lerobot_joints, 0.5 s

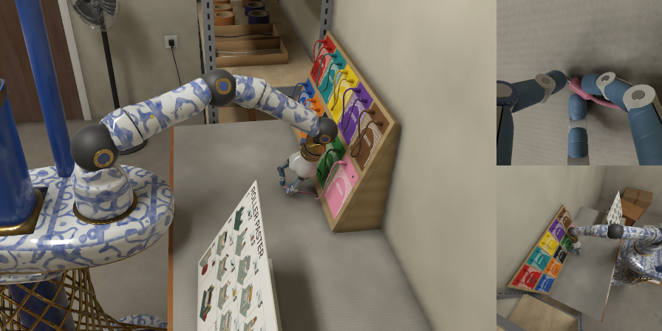R joints -27 71 -32 58 -131 -78 -152, 603 190 17, -31 24 -92, 72 -57 -39, 15, tips 0 -22 147, 11 5 147, -11 5 147. Torso joints 585. Base. Camera 326 -1026 963, 10 81 -57, 99 -13 -1
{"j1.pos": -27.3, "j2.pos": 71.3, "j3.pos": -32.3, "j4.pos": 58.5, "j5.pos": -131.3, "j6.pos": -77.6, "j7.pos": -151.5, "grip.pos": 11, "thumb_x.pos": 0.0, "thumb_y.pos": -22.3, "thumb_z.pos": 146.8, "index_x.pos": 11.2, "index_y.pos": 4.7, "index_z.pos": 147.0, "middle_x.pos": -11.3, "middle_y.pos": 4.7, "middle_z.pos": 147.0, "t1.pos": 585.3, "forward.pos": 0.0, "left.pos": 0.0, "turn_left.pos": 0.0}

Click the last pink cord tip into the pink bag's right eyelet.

{"j1.pos": -27.3, "j2.pos": 71.4, "j3.pos": -32.2, "j4.pos": 58.5, "j5.pos": -131.3, "j6.pos": -77.5, "j7.pos": -151.5, "grip.pos": 0, "thumb_x.pos": 0.0, "thumb_y.pos": -22.9, "thumb_z.pos": 146.7, "index_x.pos": -0.3, "index_y.pos": 2.6, "index_z.pos": 145.7, "middle_x.pos": -3.3, "middle_y.pos": 3.5, "middle_z.pos": 144.8, "t1.pos": 585.2, "forward.pos": 0.0, "left.pos": 0.0, "turn_left.pos": 0.0}
